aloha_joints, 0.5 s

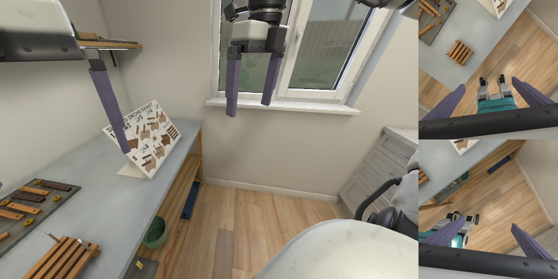R joints -10 132 36 92 -46 106 -154, 366 -352 410, 0 0 -100, 0 -100 0, 128. L joints 141 11 -101 80 139 -99 67, 373 17 405, 0 0 -100, 0 -100 0, 128. Torso joints 391. Base. Head -36 32. Camera 142 -53 532, 68 -50 -54, -59 -80 0
[2.457, 0.198, -1.769, 1.394, 2.423, -1.731, 1.177, 1.00, -0.174, 2.296, 0.635, 1.612, -0.807, 1.843, -2.685, 1.00, 0.391, 0.000, 0.000, 0.000, -0.637, 0.567]

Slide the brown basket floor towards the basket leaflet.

[2.459, 0.203, -1.767, 1.402, 2.424, -1.728, 1.180, 1.00, -0.171, 2.296, 0.636, 1.615, -0.806, 1.845, -2.683, 1.00, 0.391, 0.057, -0.007, -0.254, -0.637, 0.567]
